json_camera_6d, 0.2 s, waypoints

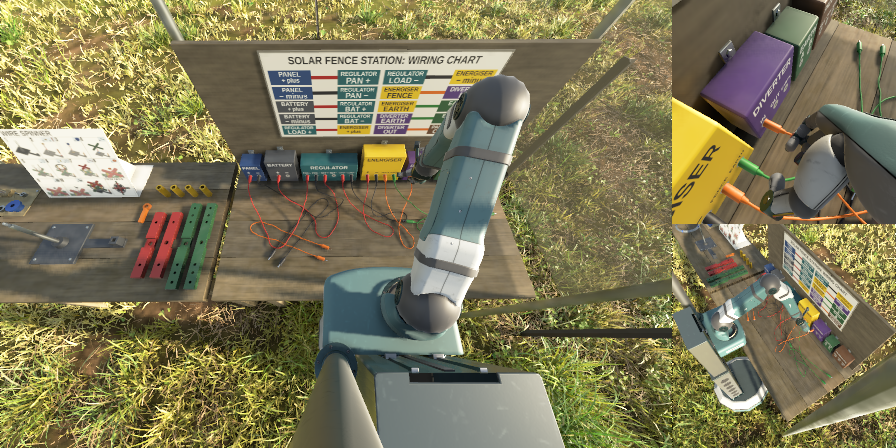R 286 -195 950, -51 -4 86, 85 16 51, 20, tips 16 23 107, 17 71 108, 6 43 73. Base. Head 0 64. Camera 896, 0 -44 -90
{"arm": {"position": [0.286, -0.195, 0.950], "rotation": [0.158, -0.986, 0.046, 0.848, 0.159, 0.506], "gripper": 0.020, "thumb": [0.016, 0.023, 0.107], "index": [0.017, 0.071, 0.108], "middle": [0.006, 0.043, 0.073]}, "base": [0.000, 0.000, 0.000], "head": [0.001, 1.116]}

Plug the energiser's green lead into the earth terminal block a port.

{"arm": {"position": [0.314, -0.142, 0.922], "rotation": [-0.070, -0.998, 0.009, 0.885, -0.058, 0.462], "gripper": 0.020, "thumb": [0.016, 0.023, 0.107], "index": [0.017, 0.071, 0.108], "middle": [0.007, 0.043, 0.074]}, "base": [0.000, 0.000, 0.000], "head": [0.001, 1.116]}
